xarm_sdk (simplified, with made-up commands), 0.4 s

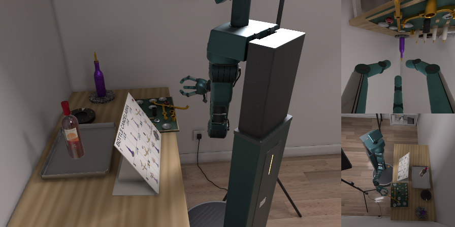R 507 -233 169, 92 34 -20, -21 85 49, 41, tips 0 -28 153, 25 14 152, -25 14 152. Base. Camera -511 856 901, 61 -59 -52, -70 -71 -2
arm.set_servo_cartesian([507.4, -233.0, 168.8, 111.8, 58.2, 129.1])
arm.set_gripper_position(233)
arm.move_thumb(0.0, -28.3, 152.5)
arm.move_index(25.1, 14.5, 152.4)
arm.move_middle(-24.6, 14.2, 152.4)
base.move(0.0, 0.0, 0.0)

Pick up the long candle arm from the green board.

arm.set_servo_cartesian([507.6, -233.1, 152.8, 111.9, 58.1, 129.2])
arm.set_gripper_position(232)
arm.move_thumb(0.0, -28.6, 152.5)
arm.move_index(25.3, 13.9, 152.4)
arm.move_middle(-24.3, 14.6, 152.4)
base.move(-0.1, 0.0, 0.0)
